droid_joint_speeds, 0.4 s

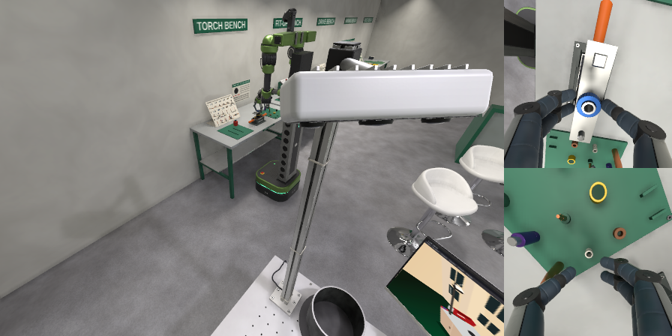R joints 17 1 82 -11 -43 -163, 505 -363 884, 0 0 -100, -88 48 0, 34, tips 0 -26 145, 12 26 146, -12 25 147. L joints -49 8 82 -33 -69 -119, 427 -99 936, -2 0 -100, 99 10 -2, 36, tips 0 27 144, 12 -25 146, -12 -26 146. Torso joints 824. Base. Camera -1060 1830 1866, 51 -63 -59, -77 -64 1

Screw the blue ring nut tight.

[0.00, 0.00, 0.00, 0.00, 0.00, 0.00, 0.72, 0.000, 0.000, 0.000, 0.000, 0.000, 0.000, 0.000, 0.000, 0.000, 0.02, 0.38, -0.53, 0.12, -1.08, 1.59, 0.76, 0.000, -0.011, 0.002, 0.000, 0.013, 0.002, 0.000, 0.015, 0.000, 0.000, 0.000, 0.000, 0.000]
